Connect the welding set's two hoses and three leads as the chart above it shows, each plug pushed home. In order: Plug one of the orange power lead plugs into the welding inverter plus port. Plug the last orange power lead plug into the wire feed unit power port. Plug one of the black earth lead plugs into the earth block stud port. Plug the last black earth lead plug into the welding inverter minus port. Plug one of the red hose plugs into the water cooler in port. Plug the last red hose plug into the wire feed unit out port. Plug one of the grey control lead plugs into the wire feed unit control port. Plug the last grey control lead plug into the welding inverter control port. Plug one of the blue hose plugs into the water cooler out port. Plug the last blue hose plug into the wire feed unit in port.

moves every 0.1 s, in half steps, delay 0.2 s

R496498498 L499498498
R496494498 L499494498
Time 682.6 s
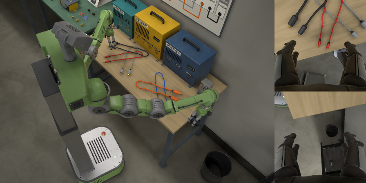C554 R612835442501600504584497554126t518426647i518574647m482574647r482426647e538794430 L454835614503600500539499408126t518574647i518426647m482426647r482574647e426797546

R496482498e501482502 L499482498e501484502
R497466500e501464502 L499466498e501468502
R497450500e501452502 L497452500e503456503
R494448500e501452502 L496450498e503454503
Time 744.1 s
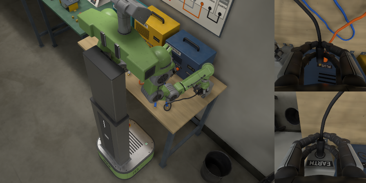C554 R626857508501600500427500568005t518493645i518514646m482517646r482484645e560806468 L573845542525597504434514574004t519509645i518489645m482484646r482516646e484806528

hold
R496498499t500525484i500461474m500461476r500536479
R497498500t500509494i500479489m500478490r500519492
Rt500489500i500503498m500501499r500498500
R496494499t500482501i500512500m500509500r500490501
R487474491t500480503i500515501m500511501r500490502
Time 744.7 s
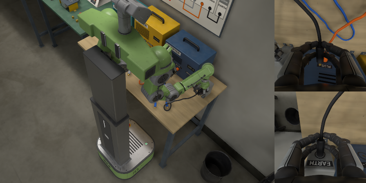C554 R626857508501600500427500569005t518492645i518514646m482517646r482484645e560806468 L573845542525597504434514574004t519509645i518489645m482484646r482516646e484806527

R480448477t500490501m500510501r500491501
R485434454502506491500i500504500m500503500r500497500
R498436434505510480500t500501500 L500498494
R519454417506514470500i500499500r500501500 L514500475499500507500
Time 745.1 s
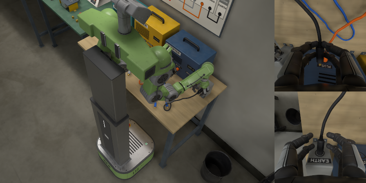C554 R624852506501600500427500568037t518473647i518526647m482527647r482474647e558805466 L573845542525597504434514574004t519509645i518489645m482484646r482516646e484806527

R537474409508518464500m500499500 L533504455498500517500
R545488403511520461500 L555510434497500527500
R546492402511522464500 L566518425496500531500
R539492398508522470500 L564534447497502524500
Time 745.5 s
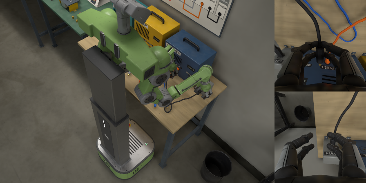C554 R627842491520598505435510575037t518474647i518527646m482527646r482474646e549807458 L575845537520598503433511574004t519509645i518489645m482484646r482516646e490805527

R530492395504522474500 L556550480499502516500
R519490396502522480500e471504490 L542544511499500507500
R513490396499522486500e480498492 L531522525
R508492393497522492500 L517506523
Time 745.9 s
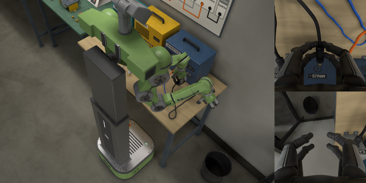C554 R637841470542591506450517585036t518474647i518526646m482526646r482474646e540812453 L588853527501600502432499574004t519509645i518489645m482484646r482516646e510799525

R505496394496522496500
R504496398496522499500
R503496405496522499500
R501496422496518499500
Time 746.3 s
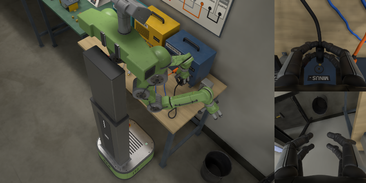C554 R640839448548588499465520591036t518474647i518526646m482526646r482474646e538811452 L593856530500600502432499573004t519509645i518489645m482484646r482516646e516797527

R499496445496512499500
R499496472
hold
R497498500499502499500 L497498500
